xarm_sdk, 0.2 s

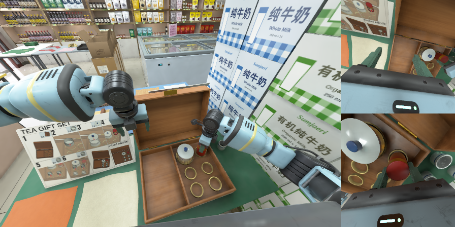R 485 -219 80, 1 1 -100, 82 -58 0, 53. L 463 102 279, 17 3 -98, 17 -99 0, 85. Base. Head -6 42. Camera 164 -8 631, 74 -7 -67, -10 -100 0
right.set_servo_cartesian([485.0, -218.8, 80.2, 179.7, -0.9, 54.8])
right.set_gripper_position(407)
left.set_servo_cartesian([463.3, 102.0, 279.1, -179.8, -10.0, 9.7])
left.set_gripper_position(656)
base.move(0.0, 0.0, 0.0)
head.move(-5.7, 42.4)

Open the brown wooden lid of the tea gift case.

right.set_servo_cartesian([484.0, -219.7, 74.2, 179.9, -0.6, 54.8])
right.set_gripper_position(363)
left.set_servo_cartesian([463.3, 102.0, 279.0, -179.8, -10.0, 9.7])
base.move(0.1, 0.1, 0.0)
